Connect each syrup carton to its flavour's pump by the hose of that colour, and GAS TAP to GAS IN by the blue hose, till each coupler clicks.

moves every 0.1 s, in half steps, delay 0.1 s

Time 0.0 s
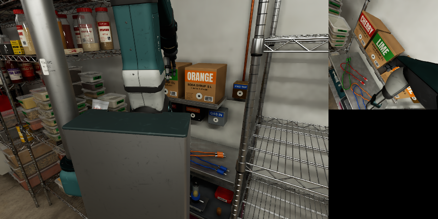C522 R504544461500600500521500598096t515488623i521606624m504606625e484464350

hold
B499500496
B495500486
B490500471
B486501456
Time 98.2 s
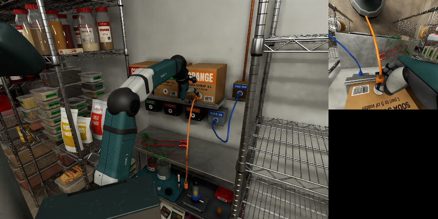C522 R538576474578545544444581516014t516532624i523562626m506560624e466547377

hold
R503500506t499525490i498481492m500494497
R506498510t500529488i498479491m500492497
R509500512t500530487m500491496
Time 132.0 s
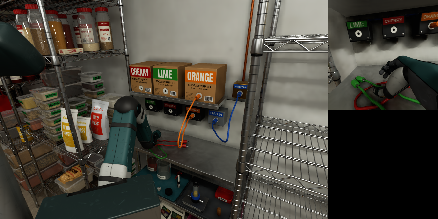C522 R471658515463563568577480560038t515521624i524573625m506574625e461563408

R466504542500492500500
R450508561501490498500t500505500m500495500
R447510566501488498500t500501500i499501501m500499500
R445510565500490500500t501507499i499498500m500497499
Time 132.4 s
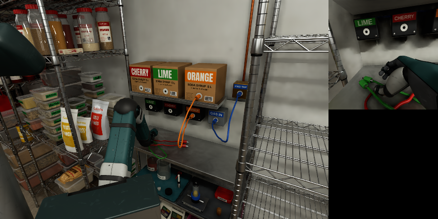C522 R463659526459563566573479565028t515526624i524570625m506568625e458568414

R449510563500490500500t500501500i500497500m500499500
R457516549500492500500t500506499i500496499m500496499
R470522536501494498500t499497500i500499500m500500501
R484516519m500501500
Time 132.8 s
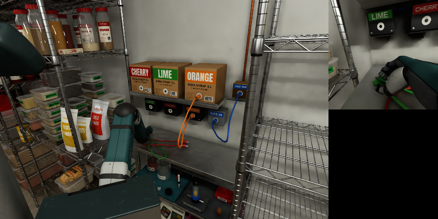C522 R454663536455563563569479569022t515530624i524567625m506566625e455575420

hold
R500500500
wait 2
R500504500
R500506500
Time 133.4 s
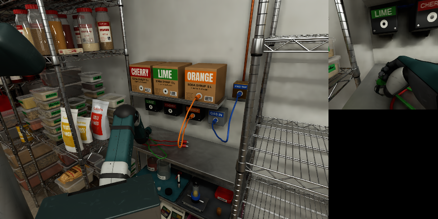C522 R453663537455563563569479570027t515526624i524568625m506568625e455576421

R500510500
R500508500
R502510501
R503510502
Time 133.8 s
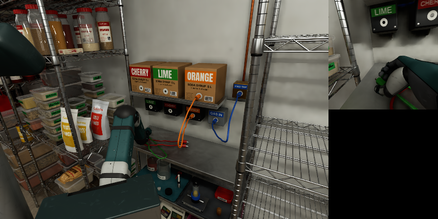C522 R453665537455563564569479570027t515526624i524568625m506568625e455577422

R504512500
R504512500
R504510500m500500501
hold
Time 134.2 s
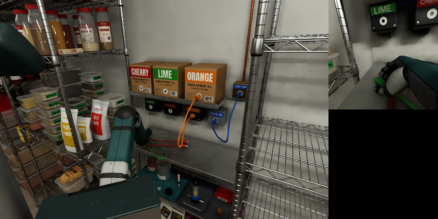C522 R454666537455563564569478569027t515526624i524568625m507567625e456578423

hold
hold
hold
R503512502
R505516503498502503500m499499500
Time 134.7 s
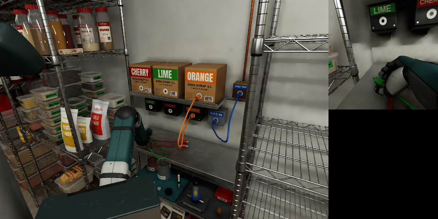C522 R454666537456563564569478569026t515526624i524568625m507567626e456578423

R506516501505504508500t501504500i500498500m499497499
R503518499511506513500t501510498i500495499m498494498
R501518498516506516500t502517496i499492498m498491497
R499518497516506516500t501512497m498493498
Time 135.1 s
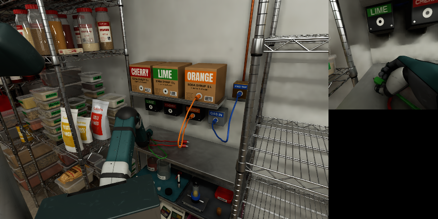C522 R455667538454556569571477566019t516531623i524565625m508566625e456581425

R499516497509504512500t501511497i499495499m498491497
hold
Rt500511497i500496499m498489497
Ri500495499
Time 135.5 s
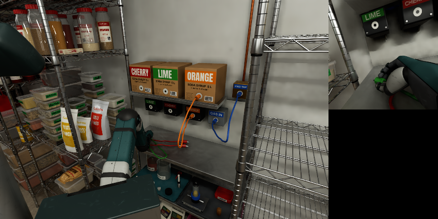C522 R455667538453548574574475563014t516534623i523561624m508566625e456582426

R500506500m498488497
R500498500t500511496m498487496
R500484500t500512496i499496499
R501472498m498485494
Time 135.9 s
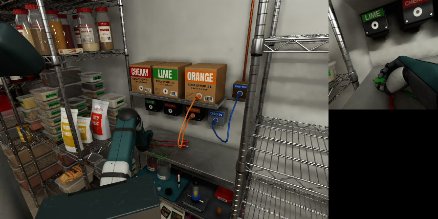C522 R455666538453549574574476563013t516534623i523559624m508565626e456582425

R500474500t501513496
Rt500508498i500500501m499489495
hold
Ri500501500
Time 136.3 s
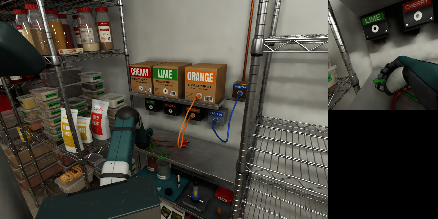C522 R455663537453549573574477563012t516534623i523558624m507564626e456579423

Rt500510497i500499499m499489496
hold
R493502496500498500500
R481506489
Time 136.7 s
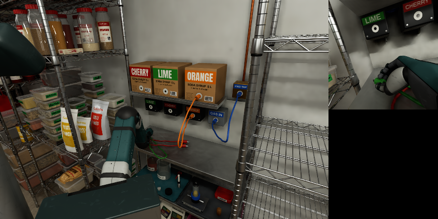C522 R455662538452549573574478563013t515533624i523558624m506564626e456579423

R475514487500496500500t499505499i500501501m500491497
R478522489
R485522494500498500500t499503499i500501500m500496498
Rt500501500i500499499m500501500
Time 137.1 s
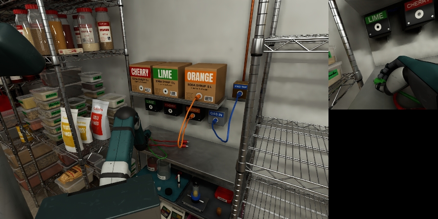C522 R451665535451549572573477565014t515532624i523559625m506563626e455579424

Rt500499500i500501500m500503500
Rt500497500i500504500m500504500
R500502500t500496499
Rt500497500m500503500
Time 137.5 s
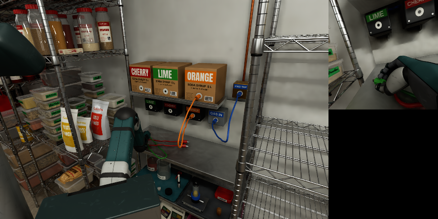C522 R450667535451549572573478565019t515530624i523561624m506567626e454580424

Rt500498500i500504500m500501499
Rt500498501i501504501
R502502501498500499500i501504501
R502510504495500497500
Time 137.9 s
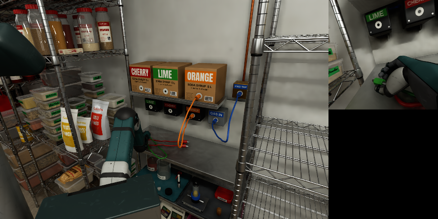C522 R450667535451549572573478565024t515527624i523565624m506569625e454580425

R504512505496500495500t500506500i500497501m500495500
R502508504498500496500
R502504501498500499500i500495500m500495500
Rt498499500i500499500m500495500
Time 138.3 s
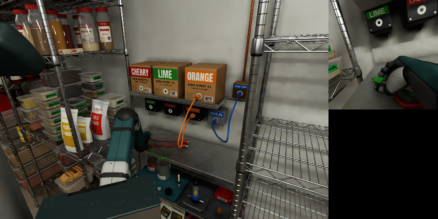C522 R451668536451551571572478566019t517530625i524565626m506565625e455581425

Rm500495500
Rm500494500
Rt499504499i499496499m500498499
Rt500512497i499493498m500496497
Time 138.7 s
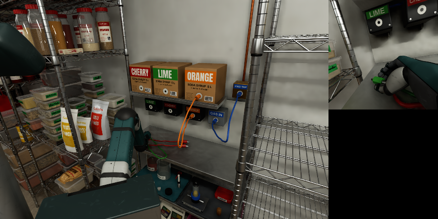C522 R451668536451551571572478566019t516529625i524565626m507562626e455581425

Rt500518494i499490497m499493496
Rt501519494i499490497m499491496
Rt501518494i498490497
hold
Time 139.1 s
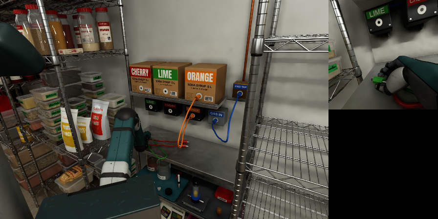C522 R451668536451551571572478566015t516532624i525563626m506562625e455581425

R500500500
R500492500
R500480500
R500466500t501511497i499492498m500494498
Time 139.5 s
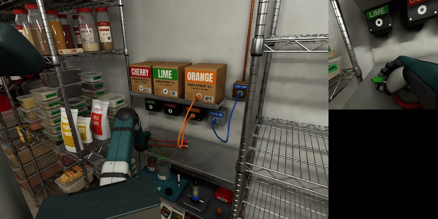C522 R451668536451552571572478566015t516532624i524563626m506561625e455580425

R498468499
hold
R500496500
hold
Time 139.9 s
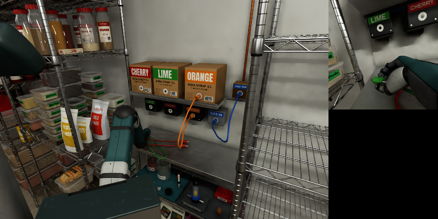C522 R451662536451552570572478566015t516532624i524563626m506561625e455577422

hold
R505476491503504511500t502514496m500493497
R510454483505508524500
R514436473504512533500i498492497
